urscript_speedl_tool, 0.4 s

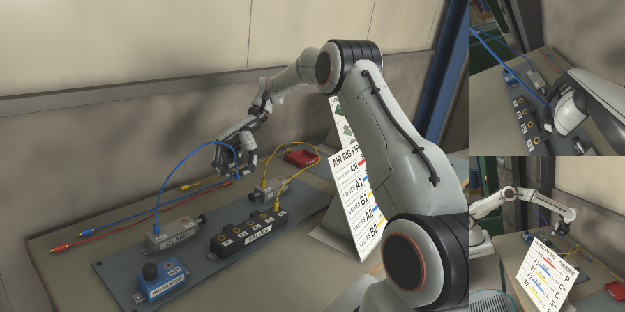R 33 462 860, 15 80 -58, -97 24 8, 0, tips 21 51 154, 27 80 155, 8 57 91, -15 61 79, -31 60 72. Base. Camera 627, 2 42 91, 100 -5 0

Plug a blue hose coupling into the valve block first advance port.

speedl(in_tool([-0.003, 0.020, 0.169, -0.16, 0.42, -0.47]), a=5)
rq_move(255)
set_thumb([0.000, 0.000, 0.000])
set_index([0.000, 0.000, 0.000])
set_middle([0.000, 0.000, 0.000])
set_ring([0.000, 0.000, 0.000])
set_little([0.000, 0.000, 0.000])
set_base([0.000, 0.000, 0.000])
